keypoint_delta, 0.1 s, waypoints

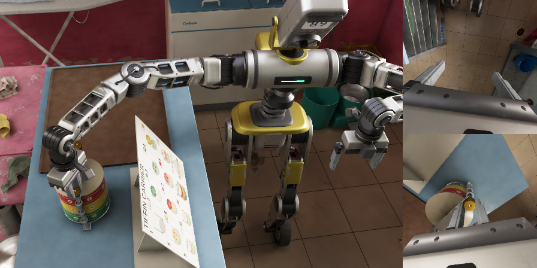R -334 978 697, 0 100 0, -35 0 -94, 25. L 467 923 764, 0 100 0, 100 0 7, 110. Base. Camera 1189, 2 73 69, 100 -3 0

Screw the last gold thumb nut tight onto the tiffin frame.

R500500500501499468498500532 L500500500 B500500500
